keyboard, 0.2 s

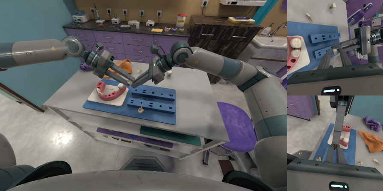R -48 355 369, -74 68 3, 4 0 100, 12. L -71 336 371, 78 62 -6, 61 -78 -14, 36. Base. Camera 511, 0 77 64, 100 0 0

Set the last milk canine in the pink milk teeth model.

R> x11 L> w1 x33
